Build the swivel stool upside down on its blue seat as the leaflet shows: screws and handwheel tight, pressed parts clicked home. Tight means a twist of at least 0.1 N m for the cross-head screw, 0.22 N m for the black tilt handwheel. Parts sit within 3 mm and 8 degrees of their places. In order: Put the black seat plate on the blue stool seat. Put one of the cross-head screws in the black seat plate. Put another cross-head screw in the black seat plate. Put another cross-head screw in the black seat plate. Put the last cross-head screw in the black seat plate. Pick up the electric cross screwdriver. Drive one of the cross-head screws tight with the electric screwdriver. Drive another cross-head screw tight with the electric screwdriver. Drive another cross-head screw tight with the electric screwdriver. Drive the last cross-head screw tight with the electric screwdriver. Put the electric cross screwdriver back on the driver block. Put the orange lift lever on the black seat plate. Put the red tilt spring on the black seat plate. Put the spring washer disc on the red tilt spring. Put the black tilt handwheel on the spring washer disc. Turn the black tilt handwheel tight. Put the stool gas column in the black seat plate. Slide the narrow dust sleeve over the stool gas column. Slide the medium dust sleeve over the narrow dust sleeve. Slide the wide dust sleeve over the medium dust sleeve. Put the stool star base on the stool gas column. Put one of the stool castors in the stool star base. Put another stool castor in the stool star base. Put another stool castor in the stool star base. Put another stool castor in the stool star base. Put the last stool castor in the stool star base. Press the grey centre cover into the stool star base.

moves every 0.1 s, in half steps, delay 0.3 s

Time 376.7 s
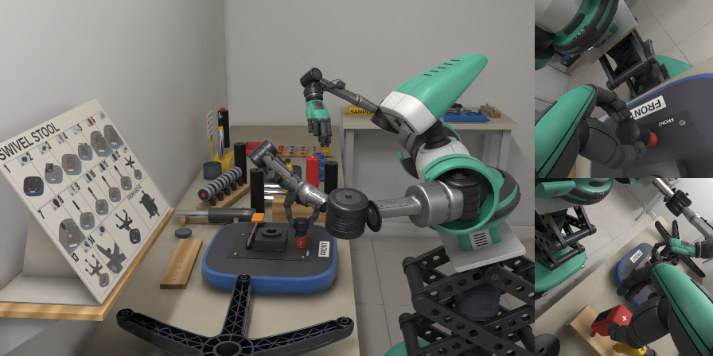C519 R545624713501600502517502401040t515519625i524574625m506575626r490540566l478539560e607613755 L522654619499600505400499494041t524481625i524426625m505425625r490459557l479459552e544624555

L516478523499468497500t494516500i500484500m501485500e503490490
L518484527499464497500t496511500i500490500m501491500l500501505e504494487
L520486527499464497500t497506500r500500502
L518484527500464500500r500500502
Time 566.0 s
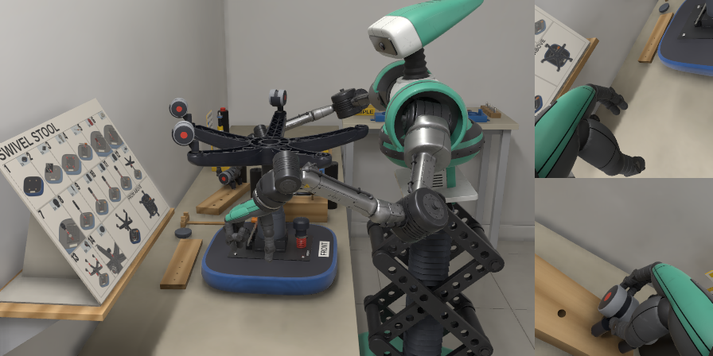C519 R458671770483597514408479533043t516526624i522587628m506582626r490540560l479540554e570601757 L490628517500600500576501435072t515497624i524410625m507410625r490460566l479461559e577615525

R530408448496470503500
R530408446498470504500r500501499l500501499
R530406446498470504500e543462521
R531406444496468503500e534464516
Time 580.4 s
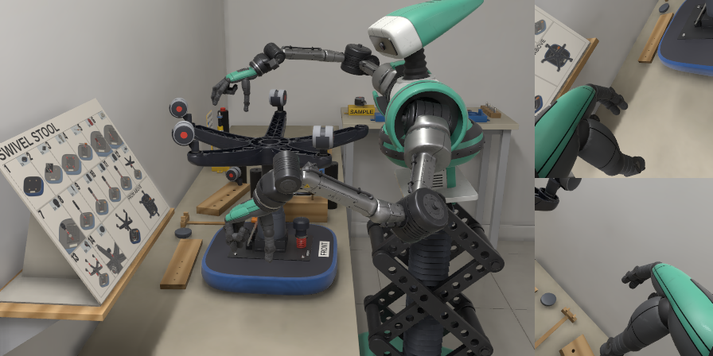C519 R468594715473596495406473479092t515493624i524600625m506600626r490540566l478539559e578564763 L491628517500600501576501435072t515497624i524410625m507410625r490460566l479461559e577615525

R499578577504520497500
R500578578503520499500
R500578578503520499500
R499578577502520496500
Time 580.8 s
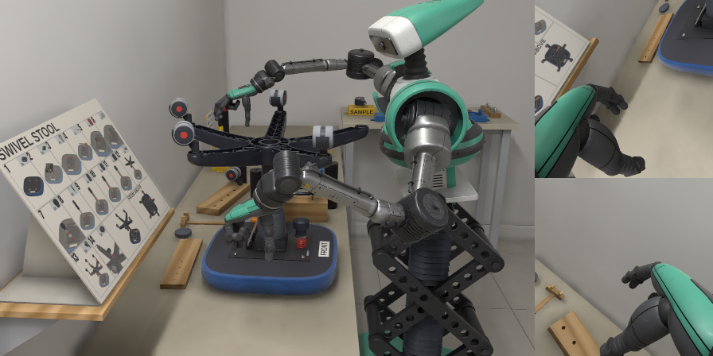C519 R468611731475597501403475494092t515493624i524600625m506600626r490540566l478539559e582569765 L491628517499600501576501435072t515497624i524410625m507410625r490460566l479461559e577615525

R499576577502520496500
R499576577503520499500
R499578577503520499500e487510496
R499578577504520497500
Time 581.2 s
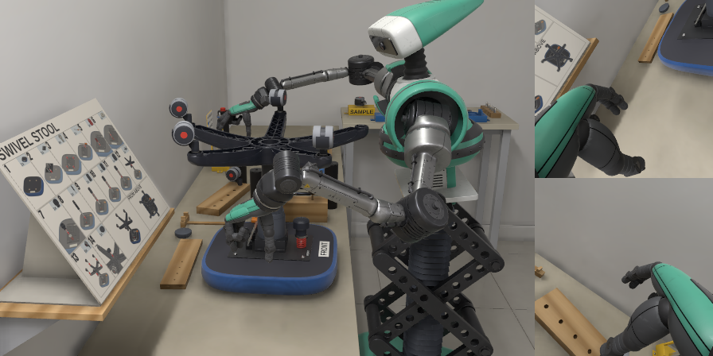C519 R467628748477597505403477508092t515493624i524600625m506600626r490540566l478539559e583574766 L491628517499600501576501435072t515497624i524410625m507410625r490460566l479461559e577615525

R497574576504520497500
R499574572504520497500
R498566565503518499500
R500552551503514499500
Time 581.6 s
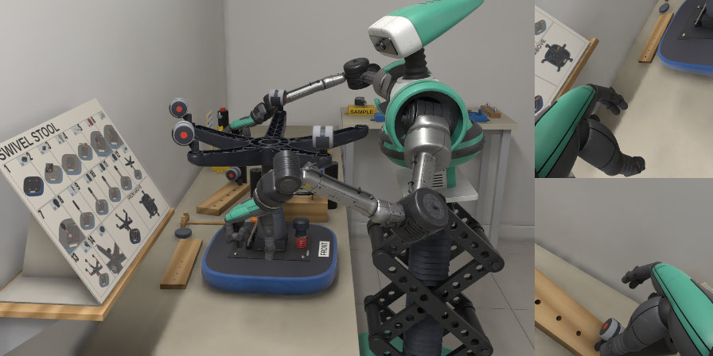C519 R467645765480598510405478522092t515493624i524600625m506600626r490540566l478539559e580577765 L491628517499600501576501435072t515497624i524410625m507410625r490460566l479461559e578615525

R501534536502510501500
R499518520500506500500
hold
hold
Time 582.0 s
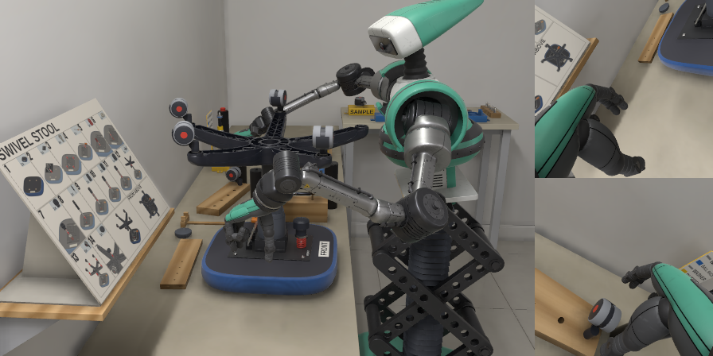C519 R466659779484598514408480534092t515493624i524600625m506600626r490540566l478539559e574582763 L491628517500600500576501435072t515497624i524410625m507410625r490460566l479461559e577615525

R498502499t500501500i500499500
R494516499502502501500t500505500i500495500m500496500
R489530499t500505500
R487538500501502503500t500505500i500495500m500496500
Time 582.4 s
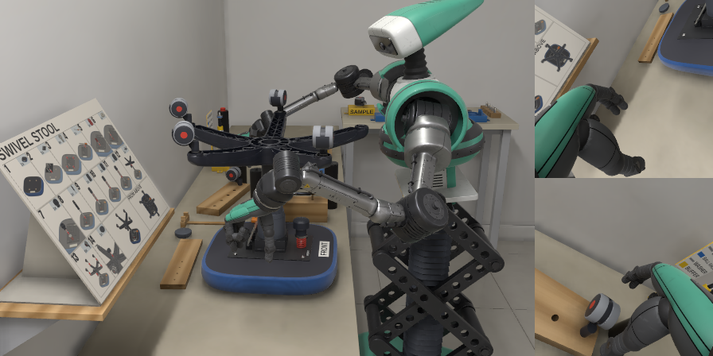C519 R466662782484598514409480536092t515493624i524600625m506600626r490540566l478539559e573583762 L491628517500600501576501435072t515497624i524410625m507410625r490460566l479461559e578615525

R488540501499502502500t500505500i500495500m500496500
R492536503t500505500i500495500m500496500
R494526504t500505500i500495500m500495500
R496514503t500505500i500495500m500495500
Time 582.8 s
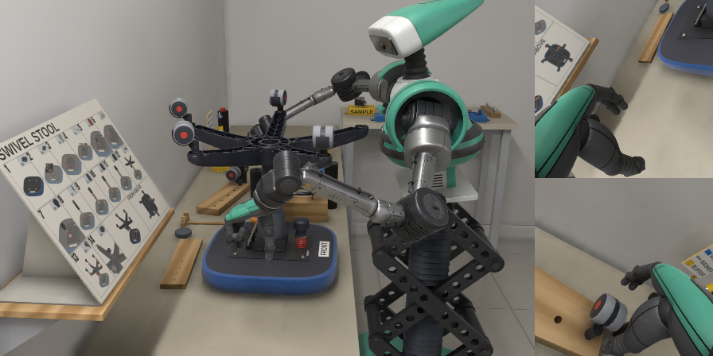C519 R464667782483597515410479537082t515498624i523595625m506596626r490540566l478539559e569586760 L491628517500600501576501435072t515497624i524410625m507410625r490460566l479461559e578615525

Rt500505500i500495500m500495500e495498497
Rt500505500i500495500m500495500
Rt500504500i500495500m500495500
Rt500504500i500495500m500495500
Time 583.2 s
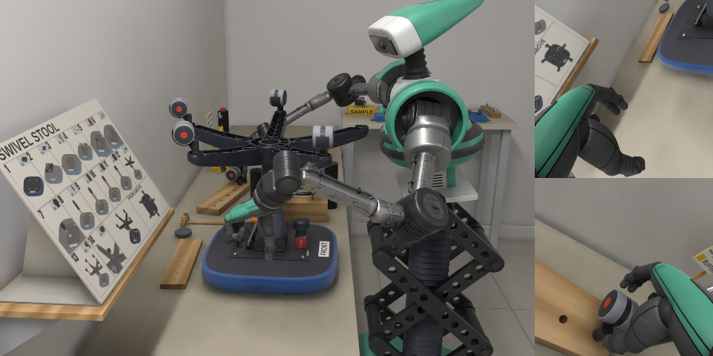C519 R463673782484598515410479538070t515504624i523589625m506591626r490540566l478539559e566590757 L491628517500600501576501435072t515497624i524410625m507410625r490460566l479461559e577615525

Rt500504500i500495500m500495500
Rt500504500i500495500m500495500
Rt500504500i500499500m500495500
Rt500504500i500501500m500495500
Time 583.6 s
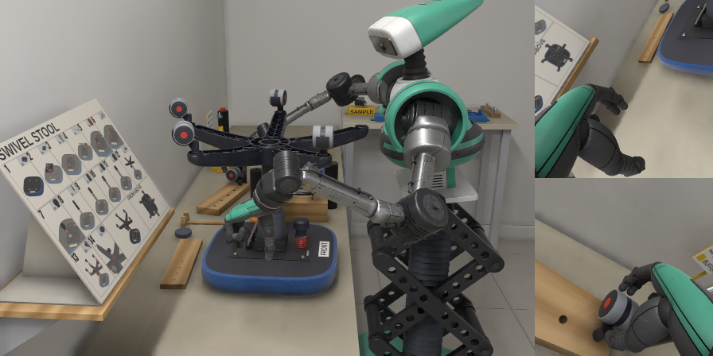C519 R463673782483598515410479538059t515509624i523583625m506585626r490540566l478539559e565589757 L491628517499600501576501435072t515497624i524410625m507410625r490460566l479461559e577615525

Rt500504500i500501500m500499500
Rt500504500
Rt500504500
Rt500499500m500498499
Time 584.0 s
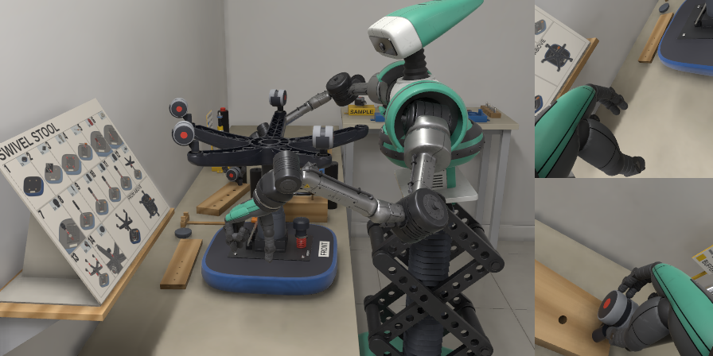C519 R463673783483598515410479538051t515514624i523581625m506580626r490540566l478539559e565589757 L491628517500600501576501435072t515497624i524410625m507410625r490460566l479461559e577615525

Rt501515497i500492499m500490497r500500499l501500499
Rt502530492i499484498m500483495r500500497l501500497
Rt504541486i498478496m499478494
Rm499481495r500500497
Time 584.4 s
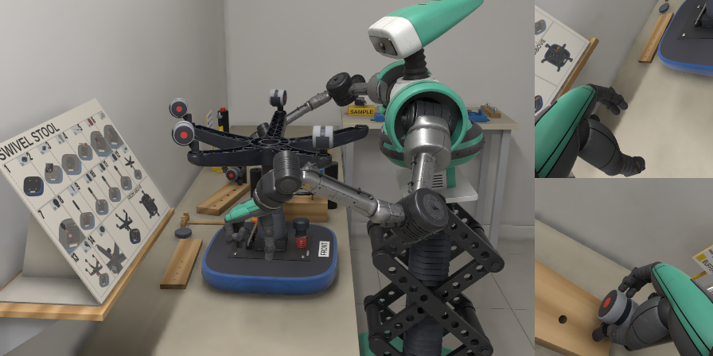C519 R463673783483598515410479538050t515516625i523582625m506581626r490540566l478539559e565589757 L491628517500600501576501435072t515497624i524410625m507410625r490460566l479461559e577615525

Rt504540485i498480496m499477493r500500497l500500498
Ri499480496m500475492l500500498
Rr500500497l500501498
Rt503539485r500500497l501501498
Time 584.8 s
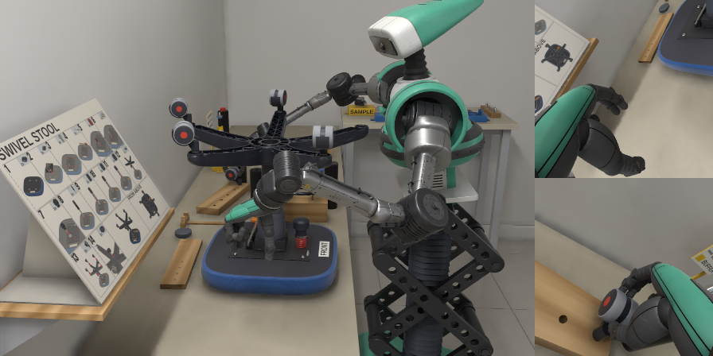C519 R463673783483597515410478538041t515521624i523576625m506579625r491540563l479539557e566589758 L491628517499600501576501435072t515497624i524410625m507410625r490460566l479461559e577615525

hold
R503498499r499501498l500501498
R503488499
R500470500
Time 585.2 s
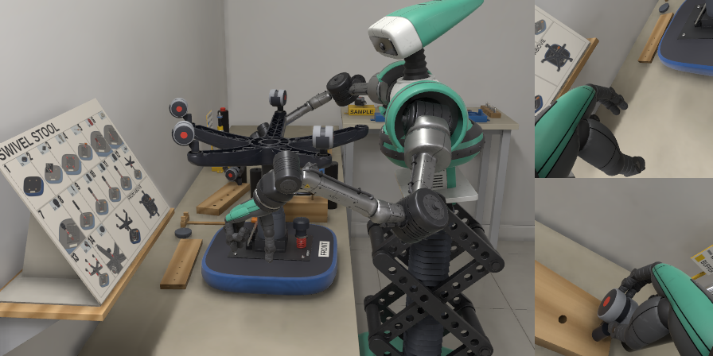C519 R463673783483597515410478538041t515521624i523576625m506578626r491540559l479540554e566589758 L491628517499600501576501435072t515497624i524410625m507410625r490460566l479461559e577615525

R500448500r500501499l500501498
R501430498
R501418498
R500414500r500501499e521460512
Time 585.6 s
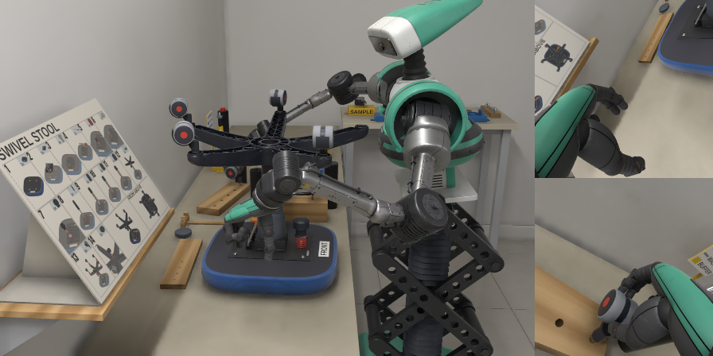C519 R463669783483597515410479538041t515521624i524576625m507578626r490541557l478541552e567587758 L490628517500600500576501435072t515497624i524410625m507410625r490460566l479461559e577615525

R499420502
R498434499
R501454498
R500470500
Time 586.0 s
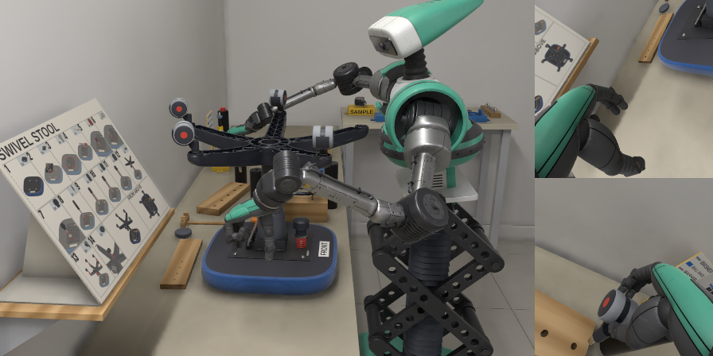C519 R463652783483597515410479538041t515521624i524576625m507578626r490542556l478542551e571580762 L491628517499600501576501435072t515497624i524410625m507410625r490460566l479461559e577615525

hold
R500496500
hold
hold
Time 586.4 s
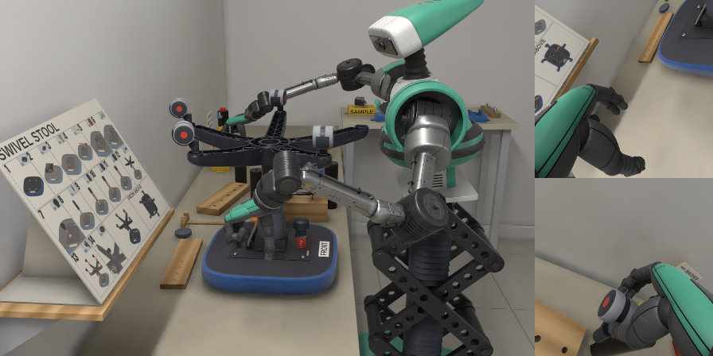C519 R463643782483598515410479537041t515521624i524576625m507578626r490542556l478542551e574577763 L491628517500600501576501435072t515497624i524410625m507410625r490460566l479461559e577615525

B497500500
B486500500
B471500499
B457500499
B448499499
B444499499
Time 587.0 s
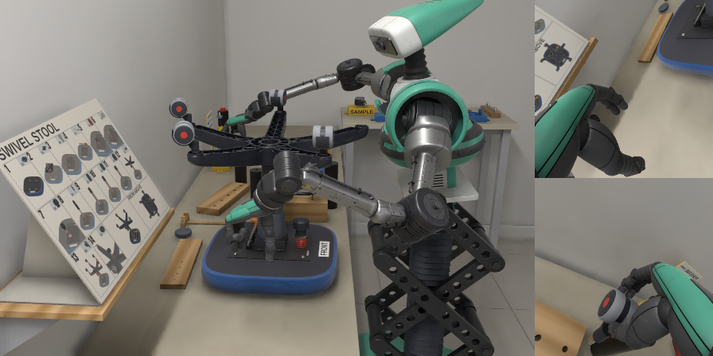C519 R464644782484598515410480538041t515521624i524576625m507578626r490542556l478542551e576577763 L491629517500600500576500435072t515497624i524410625m507410625r490460566l479461559e580615525

B447499499
B455500499
B469500499
B485500499
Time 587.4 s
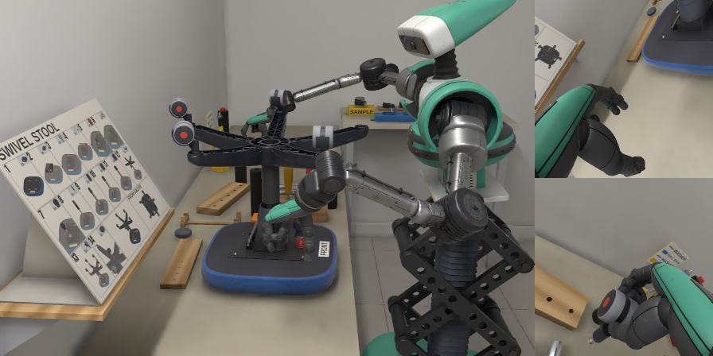C519 R487643781483597515410479538041t515521624i524576625m507578626r490542556l478542551e597577761 L514628515499600501576501435072t515497624i524410625m507410625r490460566l479461559e600615523

hold
hold
hold
hold
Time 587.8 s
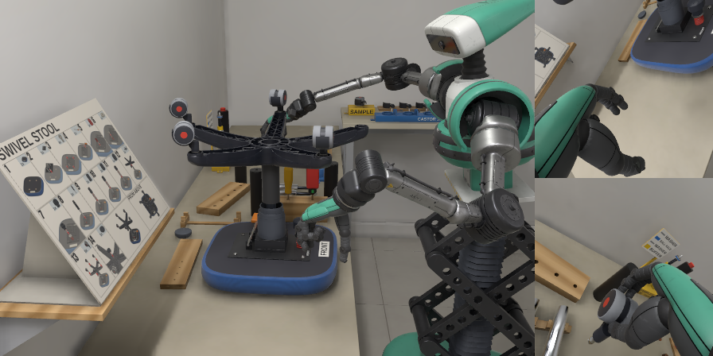C519 R502642780483597515410478538041t515521624i524576625m507578626r490542556l478542551e612577760 L528628514499600501576501435072t515497624i524410625m507410625r490460566l479461559e614615522

hold
hold
hold
hold
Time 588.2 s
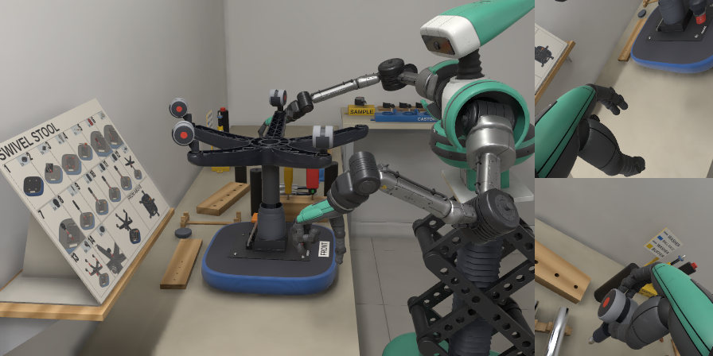C519 R500644780484598515410479538041t515521624i524576625m507578626r490542556l478542551e611577760 L526628515500600500576501435072t515497624i524410625m507410625r490460566l479461559e613615522

hold
R508490484500494500500
R516478466500486500500
R526466446499478502500
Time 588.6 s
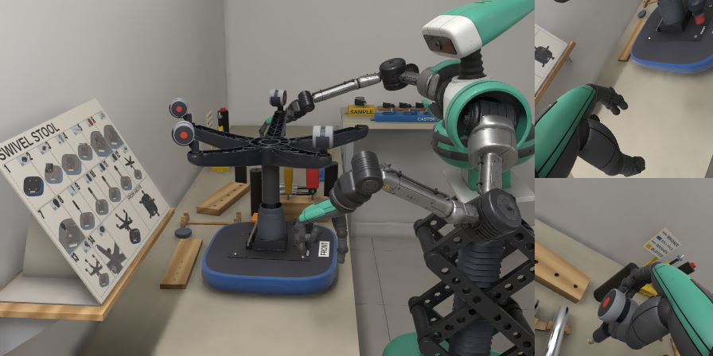C519 R500643780484598515410479538041t515521624i524576625m507578626r490542556l478542551e612577760 L527628515500600500576501435072t515497624i524410625m507410625r490460566l479461559e614615522

R534458430499470502500t505540484m499475490r499501500
R537452418497466501500
R540450413498464499500
R541450411498462499500
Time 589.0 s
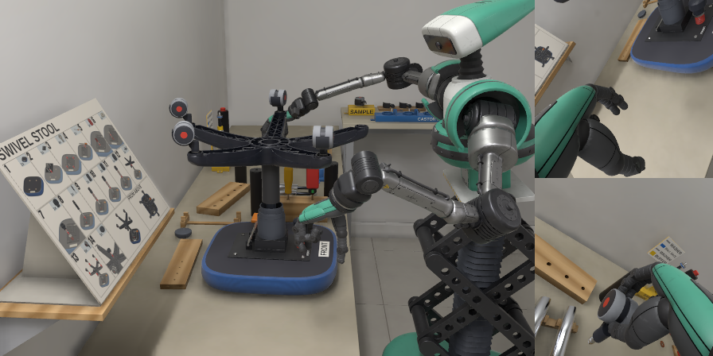C519 R503639774482597513407478530041t515521624i524576625m507578626r490542556l478542551e617576762 L527628515500600501576501435072t515497624i524410625m507410625r490460566l479461559e614615522

R540450413497462501500
R538450412497462501500
R538450412497462501500
R539450410497462501500
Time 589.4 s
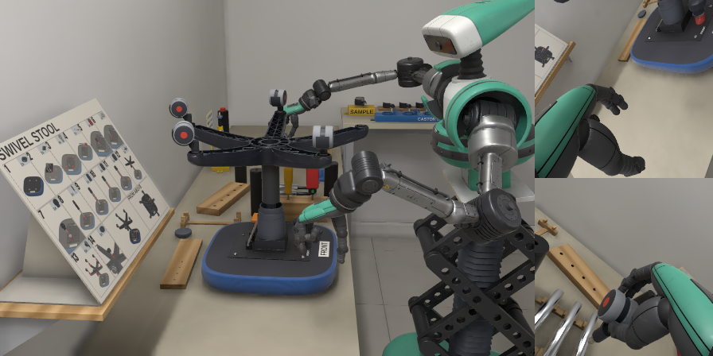C519 R512629755478597508403478505041t515521624i524576625m507578626r489543556l478542551e629576766 L527628515500600501576501435072t515497624i524410625m507410625r490460566l479461559e614615522

R541448411498464499500
R539448410498464499500
R538450412497462501500
R538450412497462501500
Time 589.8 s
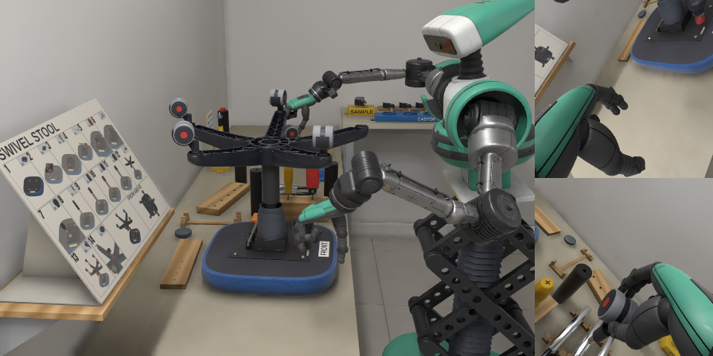C519 R520619737476597500405476478041t516521624i524576625m507578626r489543556l478542551e635577767 L527628515500600501576501435072t515497624i524410625m507410625r490460566l479461559e614615522

R539448410498462499500
R539448410498462499500e486478498 Le500500500
R539450410497462501500
R537448409497462501500
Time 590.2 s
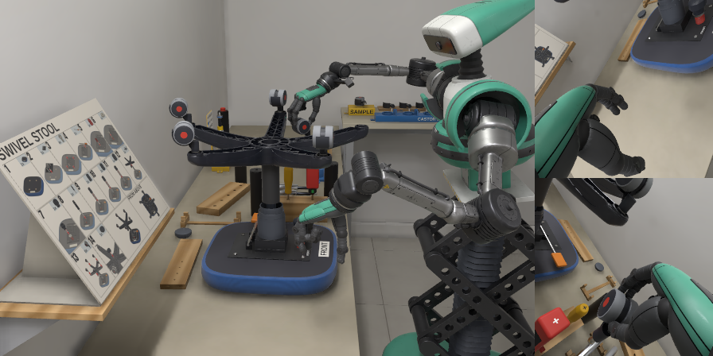C519 R529608718476597493415475454041t516521624i524576625m507578626r489543556l478542551e637576767 L527628515500600501576501435072t515497624i524410625m507410625r490460566l479461559e614615522

R537450409497464501500
R538448412497464501500
R538448412498462499500
R538448412498462499500e460464485
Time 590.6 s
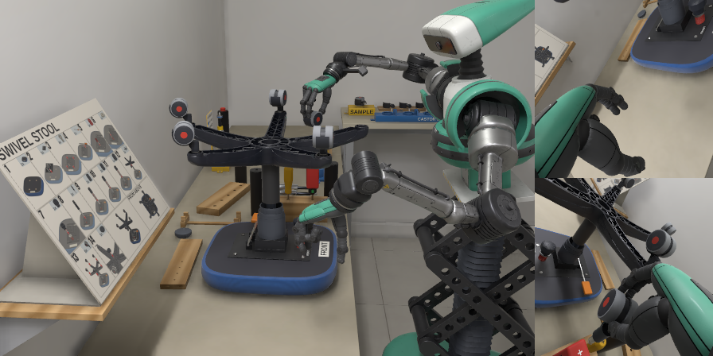C519 R537598698478597487431475432041t516521624i524576625m507578626r489543556l478542551e633572766 L527628515500600500576501435072t515497624i524410625m507410625r490460566l479461559e614615522

R536450411497464501500e459458480
R536450411497464501500
R538448412497464501500
R538450412497462501500t504539485
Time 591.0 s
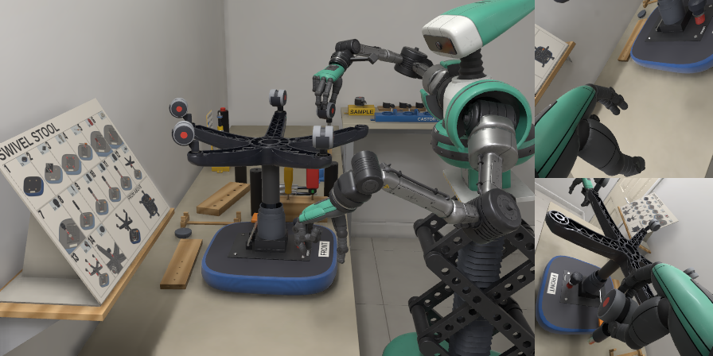C519 R546587679482596481452474416041t516521624i524576625m507578626r489543556l478542551e625566763 L527628515500600500576501435072t515497624i524410625m507410625r490460566l479461559e614615522

R538450412497462501500
R539450410497464501500e442464454
R538450412497464501500e445462449
R537450414497464501500
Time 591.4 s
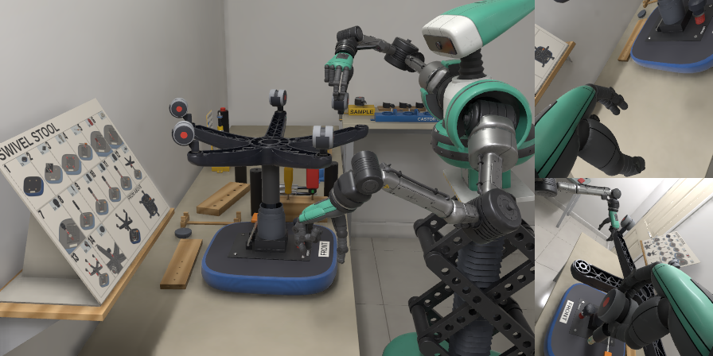C519 R554576660487596476476473407041t516521624i524576625m507578626r489543556l478542551e615558758 L527628515500600500576501435072t515497624i524410625m507410625r490460566l479461559e614615522

R535456417497466501500e436486443
R527480435497474501500e448500455
R518504458498484499500e468506474
R509522482498492499500
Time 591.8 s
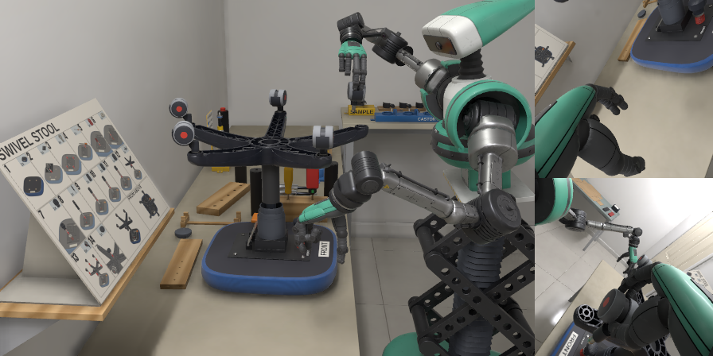C519 R563566641494596472503472404041t515521624i524576625m507578626r489543556l478542551e602550747 L527628515500600500576501435072t515497624i524410625m507410625r490460566l479461559e614615522

R504526495
R501518503
R499506502
hold
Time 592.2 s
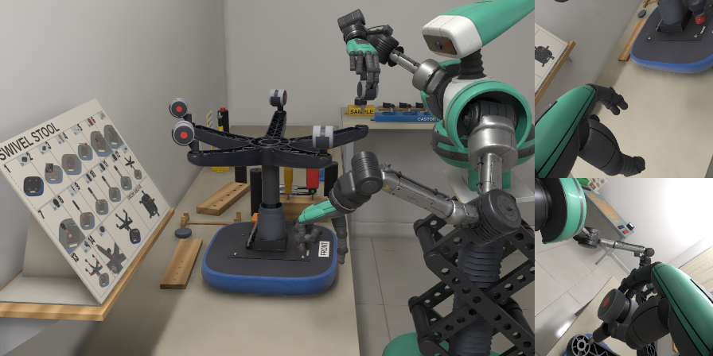C519 R567565631498596471516471406041t515521624i524576625m507578626r489543556l478542551e594551740 L527628515500600501576501435072t515497624i524410625m507410625r490460566l479461559e614615522

hold
hold
R500504500
R498508499498500499500
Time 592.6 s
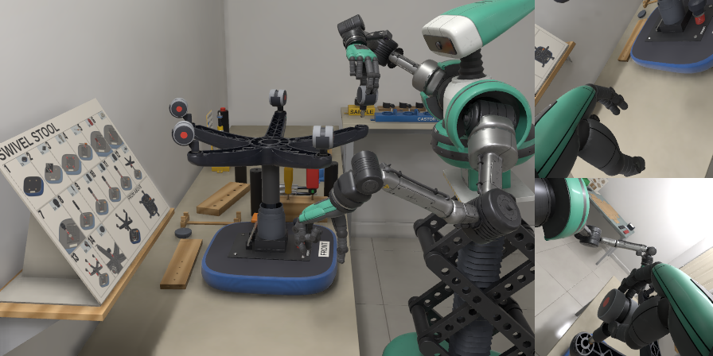C519 R567568631498596470516471406041t515521624i524576625m507578626r489543556l478542551e594552741 L527628515500600501576501435072t515497624i524410625m507410625r490460566l479461559e614615522

R496510498496500498500
R496508500497500496500
R496510500
R496510498498500499500
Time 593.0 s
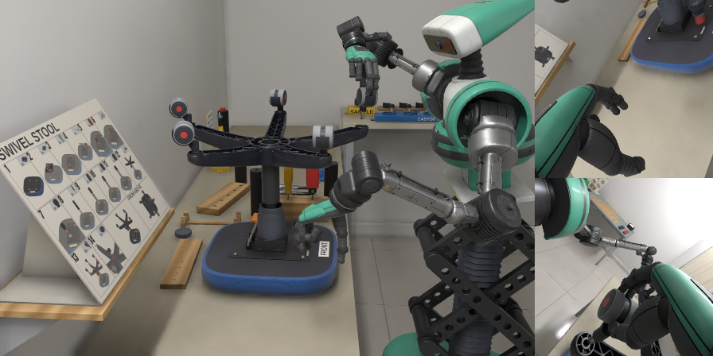C519 R567569631498595470516470406041t515521624i524576625m507578626r489543556l478542551e594553741 L527628515500600501576501435072t515497624i524410625m507410625r490460566l479461559e614615522

R498510499496500498500
R498508499
R498510499499500497500
R498510499
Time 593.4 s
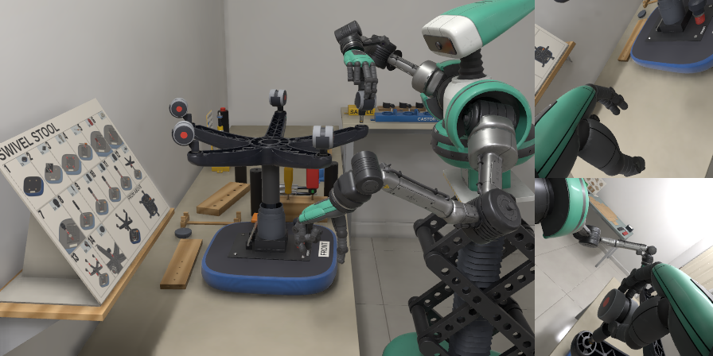C519 R566571630500595468516469406041t515521624i524576625m507578626r489543556l478542551e593555741 L527628515500600501576501435072t515497624i524410625m507410625r490460566l479461559e614615522

R500510500
R500510500
R500510500
R500510500
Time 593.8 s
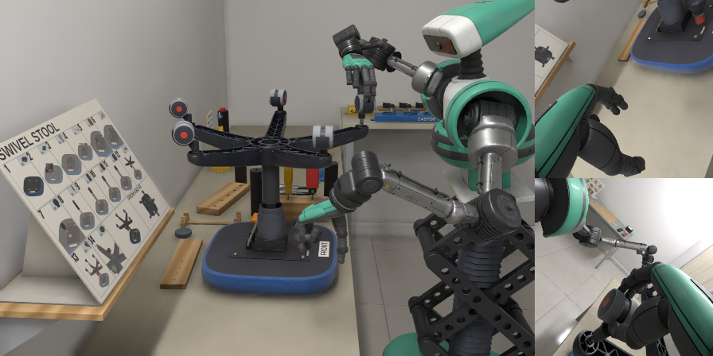C519 R566574630502595467515468407041t516521624i524576625m507578626r489543556l478542551e593556741 L527628515500600501576501435072t515497624i524410625m507410625r490460566l479461559e614615522

R500512500e505498504
R500512500
R500510500499500502500
R500508500
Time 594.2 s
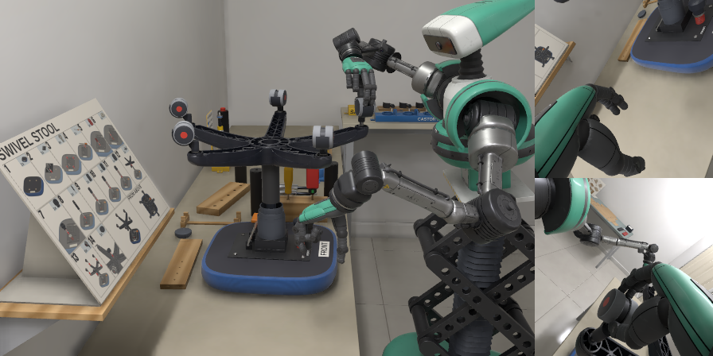C519 R566576630502595467515468407041t516521624i524576625m507578626r489543556l478542551e593557742 L527628515500600501576501435072t515497624i524410625m507410625r490460566l479461559e614615522

R500504500
hold
Rt502539485m499474489
hold
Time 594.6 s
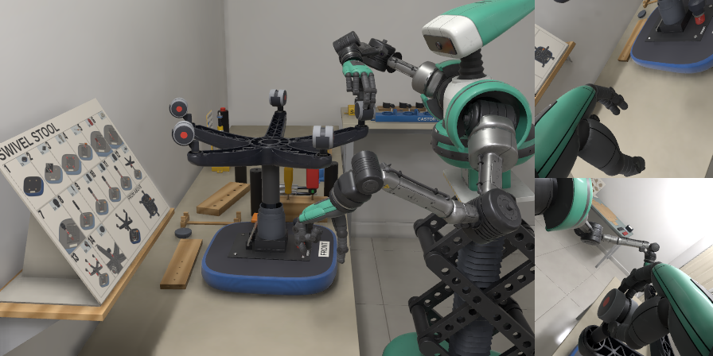C519 R566578630501594467515467407041t516521624i524576625m507578626r489543556l478542551e593557742 L527628515499600501576501435072t515497624i524410625m507410625r490460566l479461559e614615522

R500504500t503542483i498479495m499473488
R499508502t504544481i498477494m498472487
R498512504t504545481m498471487
R498516504
R498520504
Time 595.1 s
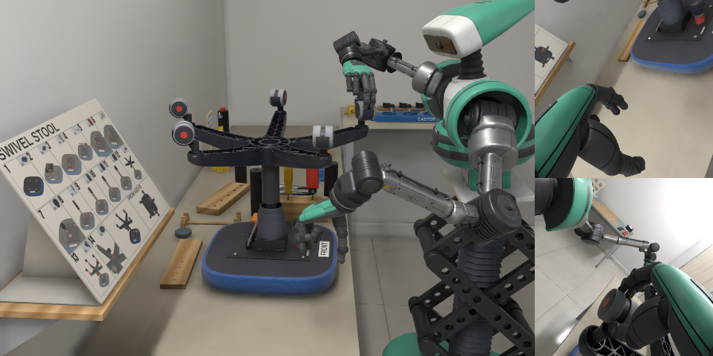C519 R566578630501594467515467407041t515521624i524576625m507578626r489543556l478542551e593557742 L527628515499600501576501435072t515497624i524410625m507410625r490460566l479461559e614615522

R497524505
R497526505t505543480i498474493m500472489
R497530505
R497532505
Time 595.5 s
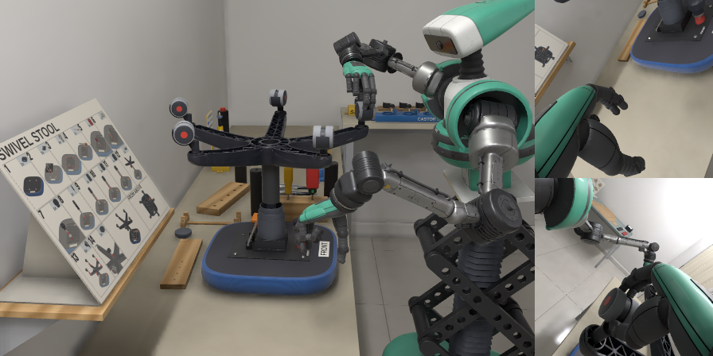C519 R566579630501594467515467407041t515523624i523578625m505579626r489543556l478542551e593558743 L527628515499600501576501435072t515497624i524410625m507410625r490460566l479461559e614615522

R497534507
R497540505
R498544504t504538483
R496500500500500500500
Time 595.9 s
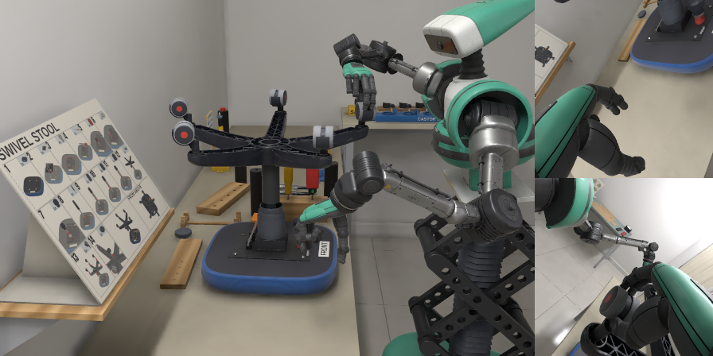C519 R566579631500594465515466407041t516526622i523582625m506583626r489543556l478542551e594559744 L527628515499600501576501435072t515497624i524410625m507410625r490460566l479461559e614615522

hold
hold
Rt504541481i498473495m500471490 L500498500
hold
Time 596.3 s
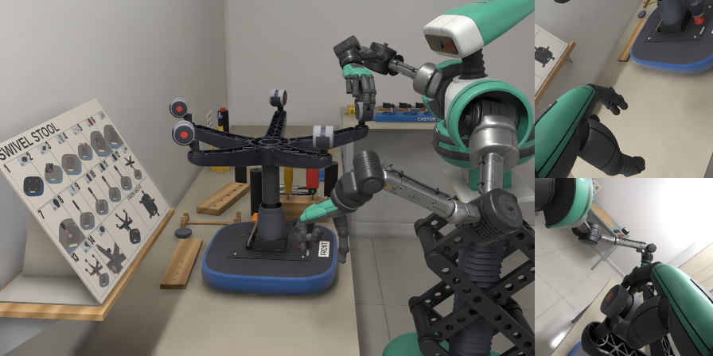C519 R566579632500593463515463408041t516527622i523583625m505583626r489543556l478542551e594561745 L527628515499600501576501435072t515497624i524410625m507410625r490460566l479461559e614615522

hold
R497502501t502532488i499479497m499477494
R498496504t500512497i500493499m500492498
R497482510t500499500i500501500m500501500
